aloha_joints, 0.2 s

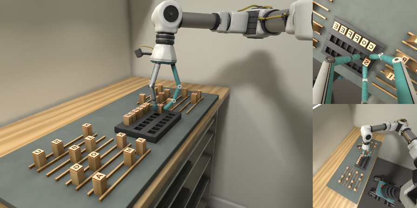R joints 84 64 -79 108 -87 86 -47, 478 -221 62, 1 18 -98, 0 -98 -18, 32, tips 0 -22 200, 19 11 200, -19 11 199. Torso joints 305. Base. Camera 154 386 339, 45 -82 -36, -88 -48 -1
[1.472, 1.121, -1.371, 1.883, -1.510, 1.506, -0.814, 0.18, 0.000, -0.022, 0.200, 0.019, 0.011, 0.200, -0.019, 0.011, 0.199, 0.305, 0.000, 0.000, 0.000]

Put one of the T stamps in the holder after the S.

[1.497, 1.121, -1.354, 1.876, -1.488, 1.540, -0.818, 0.19, 0.000, -0.023, 0.200, 0.019, 0.011, 0.200, -0.019, 0.012, 0.200, 0.305, 0.000, 0.000, 0.000]
